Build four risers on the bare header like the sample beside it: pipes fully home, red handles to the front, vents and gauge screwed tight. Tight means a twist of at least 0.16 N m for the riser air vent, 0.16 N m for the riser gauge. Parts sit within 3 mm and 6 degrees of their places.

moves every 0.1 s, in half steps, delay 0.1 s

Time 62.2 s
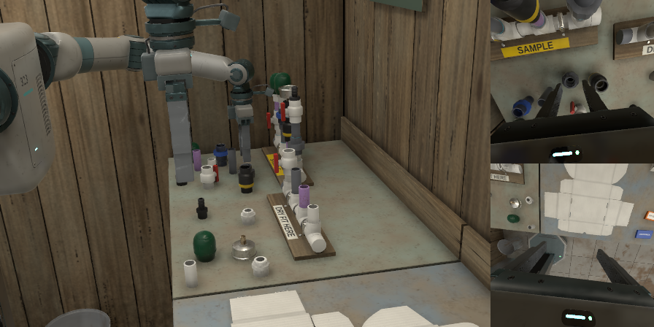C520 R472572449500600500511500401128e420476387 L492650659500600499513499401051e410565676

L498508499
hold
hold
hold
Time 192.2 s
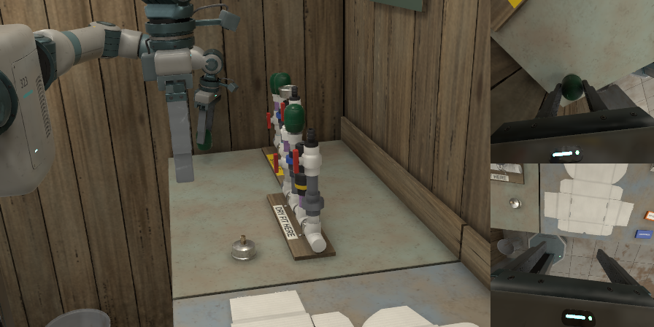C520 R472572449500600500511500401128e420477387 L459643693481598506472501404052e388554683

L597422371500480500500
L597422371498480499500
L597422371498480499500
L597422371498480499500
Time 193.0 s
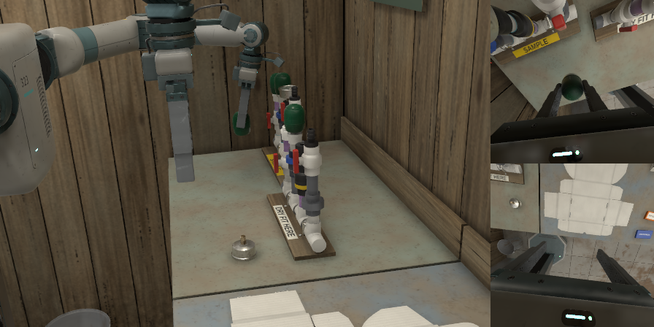C520 R472572449500600500511500401128e420477387 L492618652480598501494500400052e420549673

L597422371500480500500e614466418
L597422371500480500500
L596424373500480500500
L595430375500480500500
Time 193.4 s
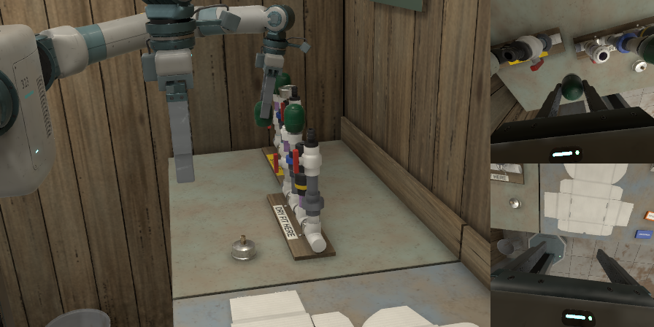C520 R472572449500600500511500401128e419477387 L509606631479598499506500400052e439543660

L580450394498484499500
L553482429
L525504464
L507514488
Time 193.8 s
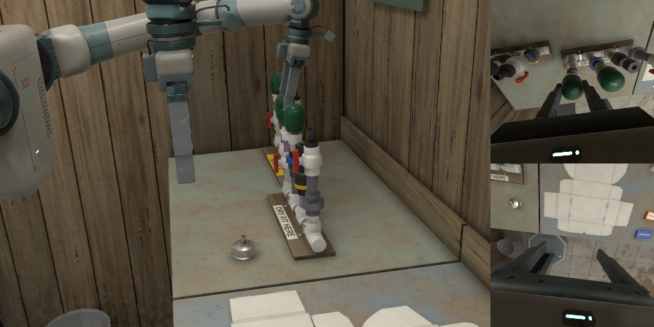C520 R472572448500600500511500401128e419477387 L521599615479598497514500401052e454540645

L499510497
hold
hold
hold
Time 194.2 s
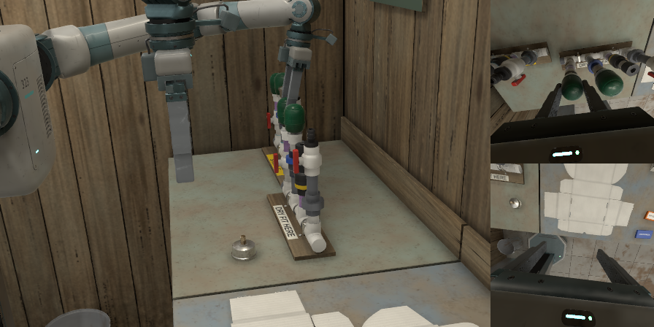C520 R472572449500600500511500401128e419477387 L522601614480598496514499401052e455541644

hold
L497498501
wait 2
L496500502
hold
L496500502
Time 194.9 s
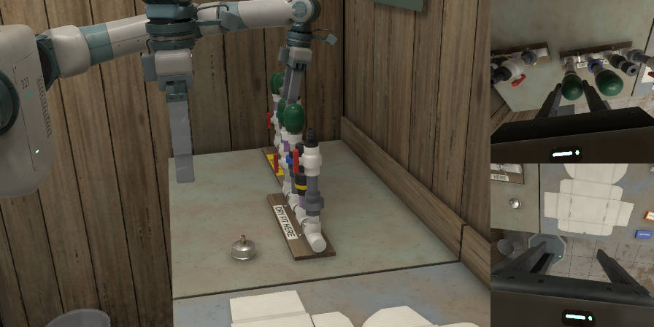C520 R472572449500600500511500401128e419477387 L522601614480598497514499401052e455541644

L496498502
hold
hold
hold
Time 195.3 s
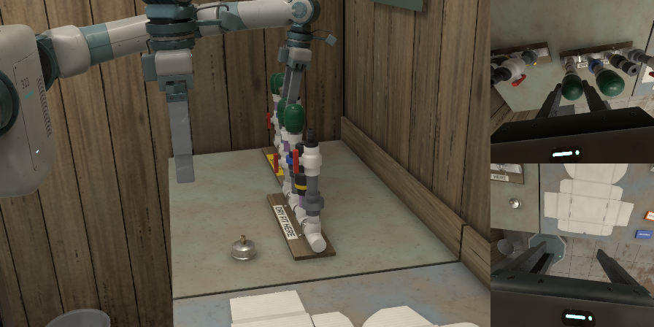C520 R472572449500600500511500401128e419477387 L522601614480598497514499401052e455541644

L498502499
L498508499
L498518499502498501500
L497522501
L497516501
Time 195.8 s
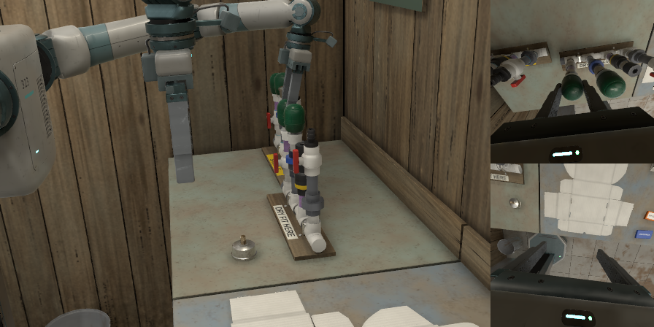C520 R472572449500600500511500401128e419477387 L522602614480598497514500401052e455542644

hold
L496504500
hold
hold
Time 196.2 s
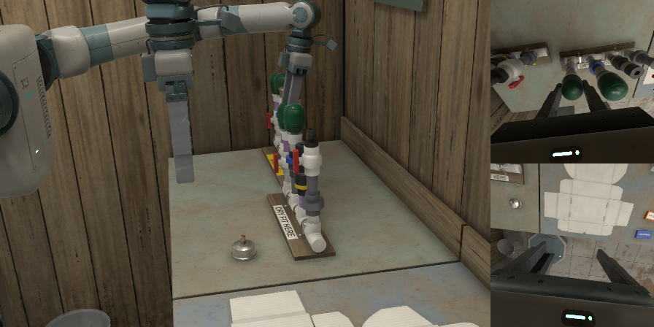C520 R472572449500600500511500401128e419477387 L522604614480598497515500401052e455543644

hold
hold
R503498499501498498500
R508498498501498494500
R518496497503496490500e499502495
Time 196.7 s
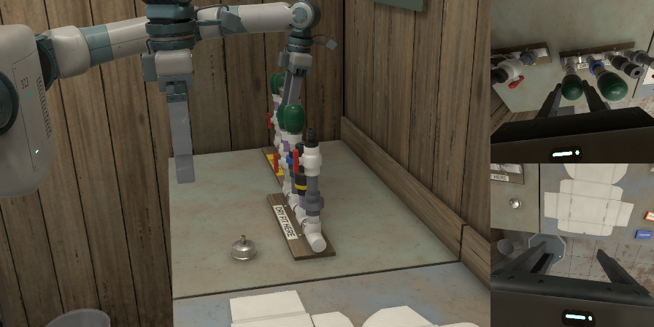C520 R472572448500600500511500401128e419477387 L522604614480598497515500401052e455543644

R528496495505492484500e492500493
R537492496507490481500e488502489
R545490494507486476500e484508484
R553486492508484470500e477510480
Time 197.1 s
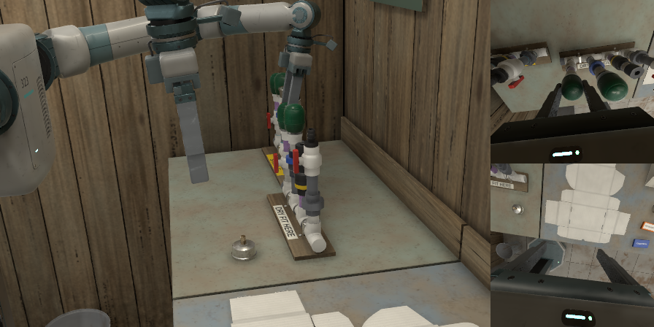C520 R478572448509600503516502401128e417477386 L522604614480598497515500401052e455543644

R563482488507480465500e472512477
R570474487507476460500e468514475
R574468487507474456500e466518471
R579460488507470451500e462522469
